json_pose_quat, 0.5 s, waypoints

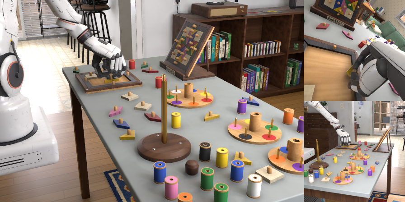R 484 325 791, 5 -2 -100, 88 -47 5, 0, tips 25 50 154, 26 78 156, 9 63 90, -14 60 80, -31 60 72. Base. Camera 75 -1003 1246, 38 85 -37, 91 -41 -1
{"arm": {"position": [0.484, 0.325, 0.791], "rotation": [0.022, 0.857, 0.514, 0.017], "gripper": 0.000, "thumb": [0.025, 0.050, 0.154], "index": [0.026, 0.078, 0.156], "middle": [0.009, 0.063, 0.090], "ring": [-0.014, 0.060, 0.080], "little": [-0.031, 0.060, 0.072]}, "base": [0.000, 0.000, 0.000]}

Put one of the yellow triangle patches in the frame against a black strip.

{"arm": {"position": [0.485, 0.323, 0.779], "thumb": [0.025, 0.055, 0.152], "index": [0.027, 0.074, 0.154], "ring": [-0.014, 0.061, 0.080]}}
